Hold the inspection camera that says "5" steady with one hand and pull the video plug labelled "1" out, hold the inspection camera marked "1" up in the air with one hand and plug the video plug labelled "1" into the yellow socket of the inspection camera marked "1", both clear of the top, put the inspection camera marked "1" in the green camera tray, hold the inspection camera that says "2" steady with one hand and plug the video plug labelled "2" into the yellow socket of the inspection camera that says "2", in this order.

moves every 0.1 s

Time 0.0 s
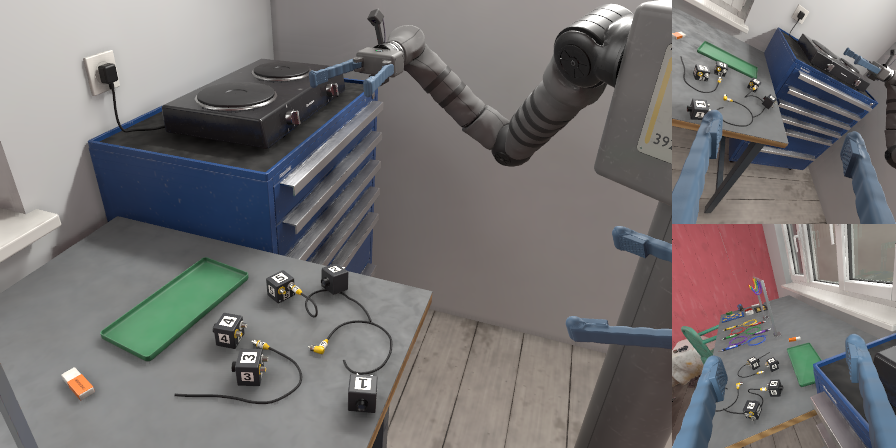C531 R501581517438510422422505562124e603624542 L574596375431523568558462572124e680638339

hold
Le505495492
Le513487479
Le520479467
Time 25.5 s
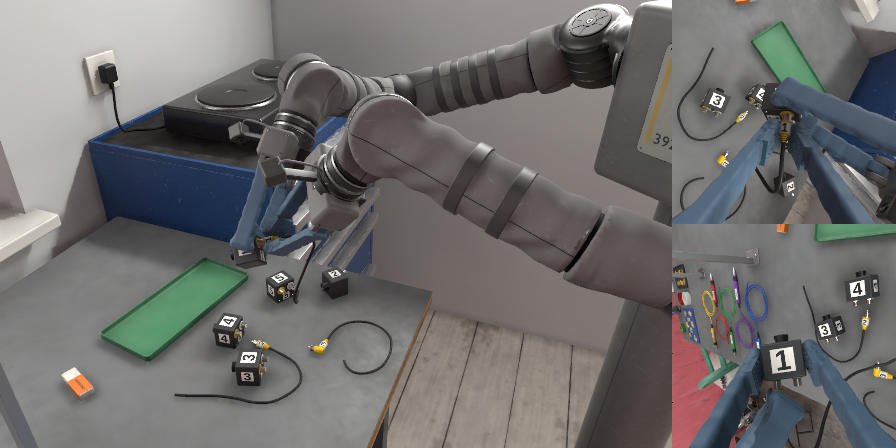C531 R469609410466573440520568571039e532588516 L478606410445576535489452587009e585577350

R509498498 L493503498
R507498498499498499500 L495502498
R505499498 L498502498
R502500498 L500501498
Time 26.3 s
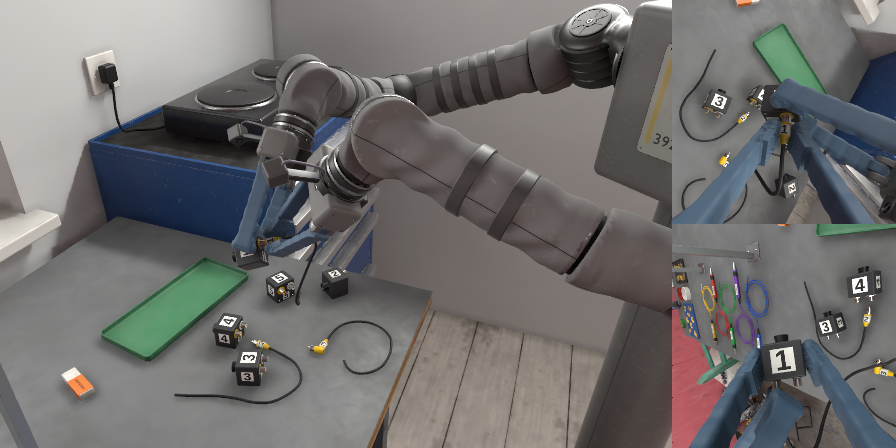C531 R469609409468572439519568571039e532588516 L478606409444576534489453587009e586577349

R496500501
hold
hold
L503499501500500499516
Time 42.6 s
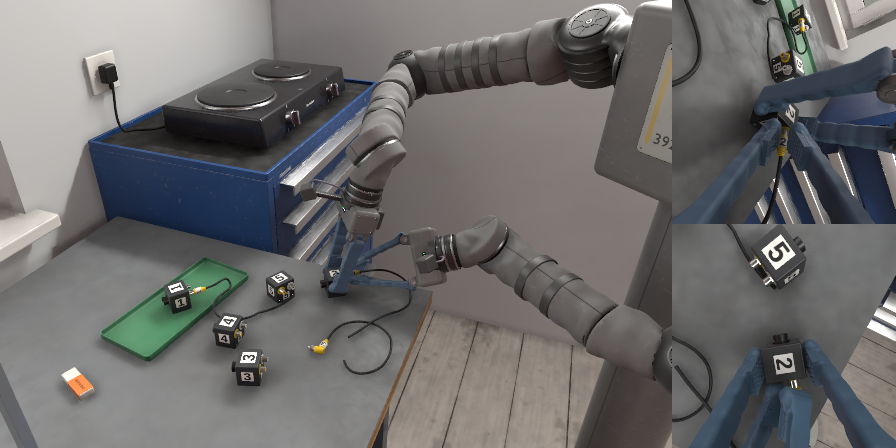C531 R499653450473596494478500597039e539581534 L506650453409536520483424562008e610624370

R501501499 L500500499
R499500499 L501500499
R498500499 L502500500
hold
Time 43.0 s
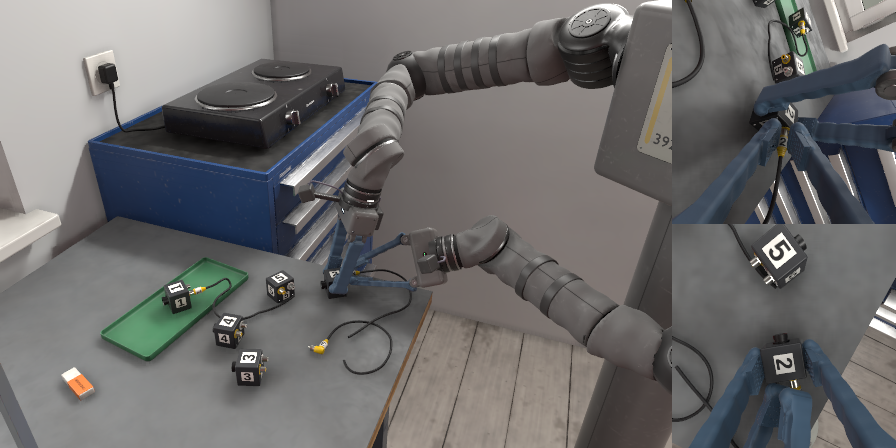C531 R499654450475597494478500598039e539581534 L506650452408536518483424562008e611625370

hold
R498500499500500500500
hold
hold
R498500500500500500518 L502500501500500500517
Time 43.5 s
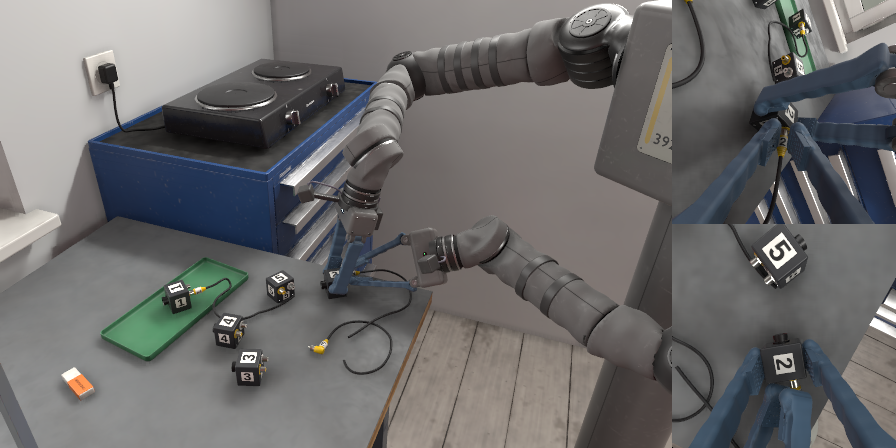C531 R499654450475597495478500598039e538581533 L506650452408536518483424562008e611625370

hold
hold
hold
hold
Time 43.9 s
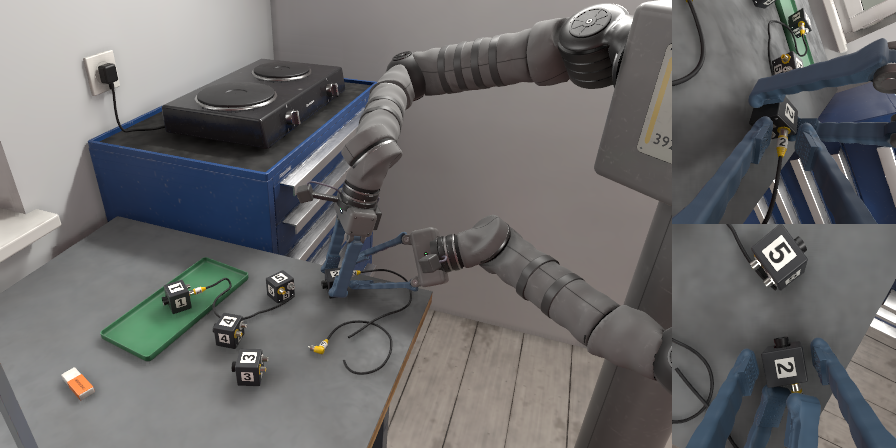C531 R498654450475597495478500598057e538581533 L506650453408536518483424562025e611625371

hold
R500499500 L501500500
R500496500 L503499499
R501491500 L507496497
R502481500 L515490493
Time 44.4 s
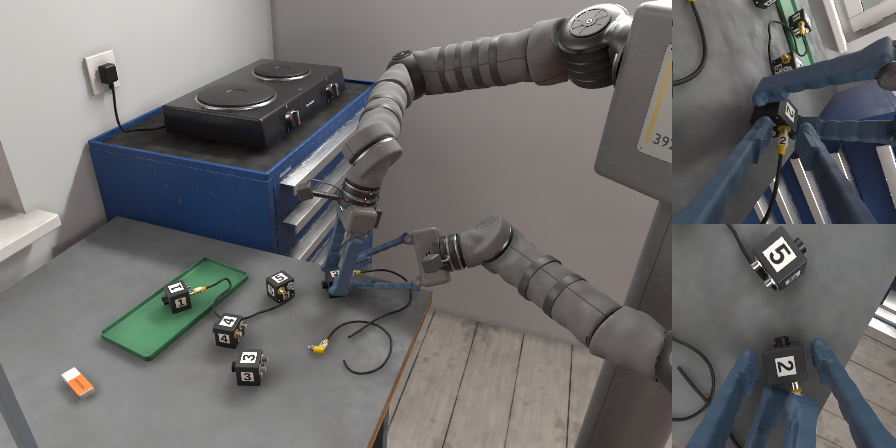C531 R499652450475597495478500598057e538581533 L508649452408536518483424562025e612626370

R504472501500500500505 L523482489500500500508e509505481
R506462501 L532473486
R509456503500500500530 L538465483500500500535
R513453504 L544458482
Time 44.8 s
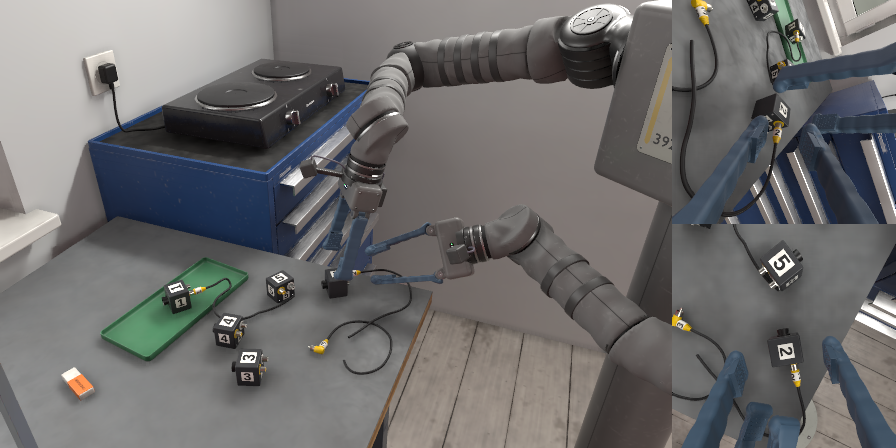C531 R501640451475597494478500598087e538577535 L517641448408536518483424562046e616628363

R516455505500500500510 L547454482500500500540
R515463504 L547454484500500500529
R512472503 L543456486500499500516
R508484502 L534465489
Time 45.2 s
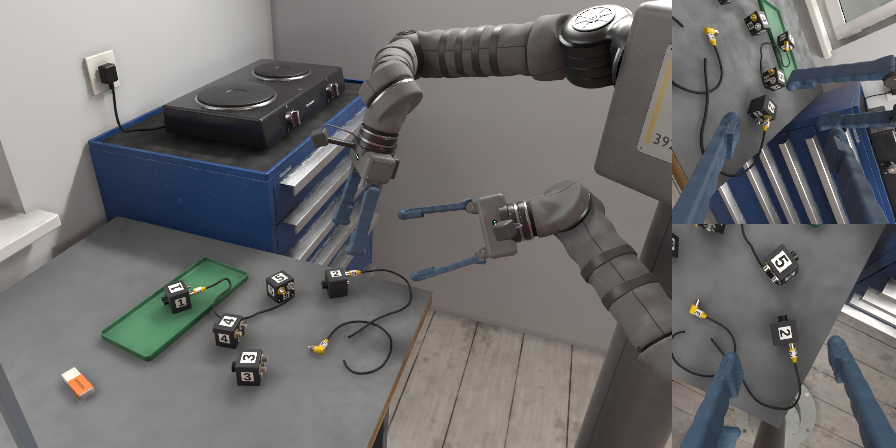C531 R505629452474596494478500598090e538572537 L532627442409536519483424562090e622631358

L525474492
L514485495
hold
hold
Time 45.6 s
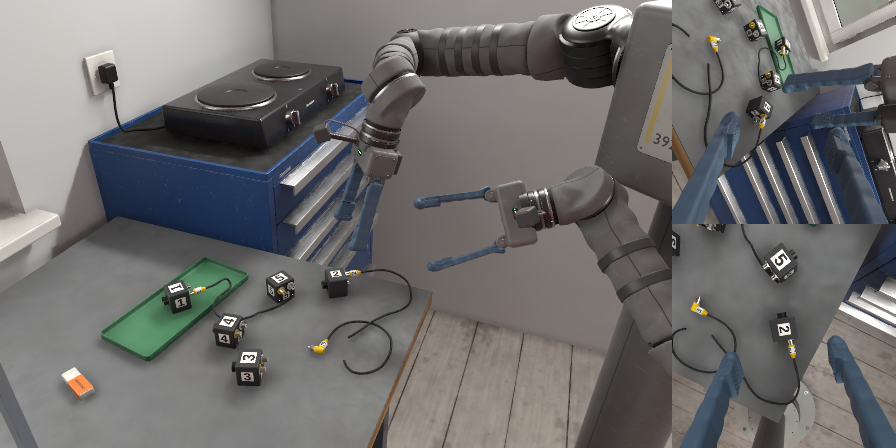C531 R506628452475597494478500598090e538571537 L536622441408536518482424562090e625633358

L501499500
hold
hold
hold
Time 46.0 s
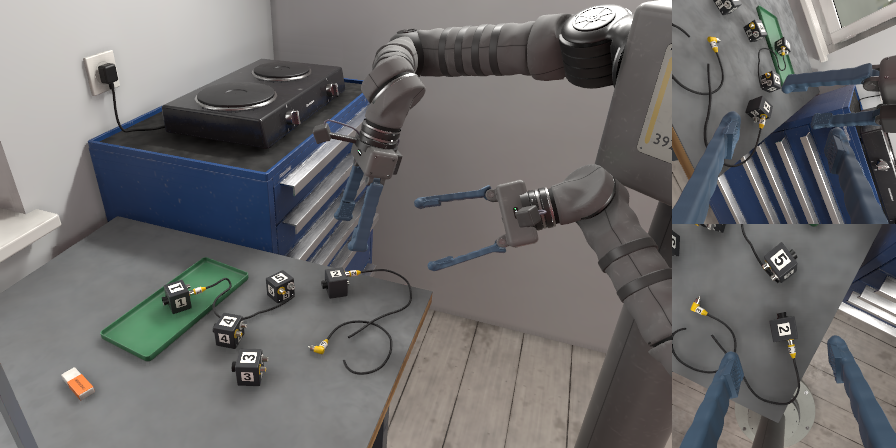C531 R506628452475597494478500598090e538571537 L537621441408536518482424562090e625633359

hold
hold
hold
hold
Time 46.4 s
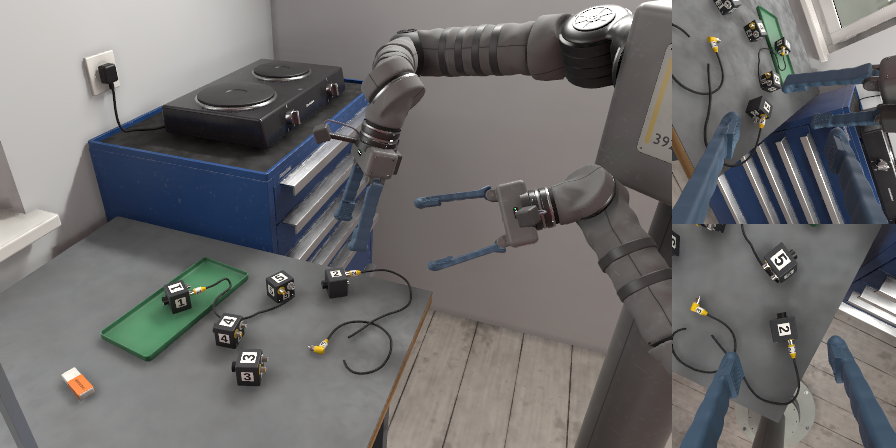C531 R506628452475597494478500598090e538571537 L537621441408536518482424562090e625633359

done
